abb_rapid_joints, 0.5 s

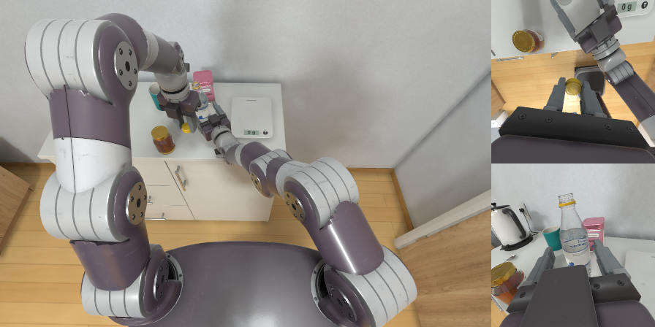R joints -31 66 57 17 0 -47 0, 650 164 124, 86 51 -5, 51 -86 0, 78. L joints -1 26 9 96 0 48 165, 481 180 241, 1 0 -100, -28 -96 0, 30. Torso joints 764. Camera 11 3 805, 52 1 -85, 2 -100 0
T_ROB_R: MoveAbsJ [-30.9,65.8,56.7,16.8,0.3,-46.8,-0.3], vmax, fine, tool0;
T_ROB_R: g_MoveTo 77.6;
T_ROB_L: MoveAbsJ [-1.4,26.3,9.3,95.9,0.1,47.6,164.9], vmax, fine, tool0;
T_ROB_L: g_MoveTo 30.3;
Set_torso [764.1];

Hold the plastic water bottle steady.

T_ROB_R: MoveAbsJ [-30.7,65.9,56.7,16.8,0.0,-46.7,-0.1], vmax, fine, tool0;
T_ROB_L: MoveAbsJ [-1.3,26.6,8.9,95.1,0.0,48.7,164.6], vmax, fine, tool0;
T_ROB_L: g_MoveTo 19.3;
